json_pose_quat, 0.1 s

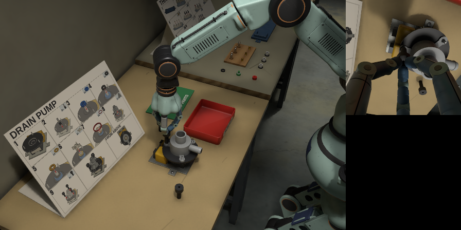R 452 344 129, 1 0 -100, -100 8 -1, 6, tips 0 -11 146, 10 6 146, -9 5 146. Base. Camera -73 1094 976, 42 -63 -65, -83 -56 1
{"arm": {"position": [0.452, 0.344, 0.129], "rotation": [0.003, -0.677, 0.736, -0.003], "gripper": 0.006, "thumb": [0.000, -0.011, 0.146], "index": [0.010, 0.006, 0.146], "middle": [-0.009, 0.005, 0.146]}, "base": [0.000, 0.000, 0.000]}

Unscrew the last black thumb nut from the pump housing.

{"arm": {"position": [0.452, 0.344, 0.119], "rotation": [-0.001, -0.840, 0.543, -0.001], "gripper": 0.013, "thumb": [0.000, -0.015, 0.148], "index": [0.014, 0.005, 0.148], "middle": [-0.011, 0.009, 0.148]}}
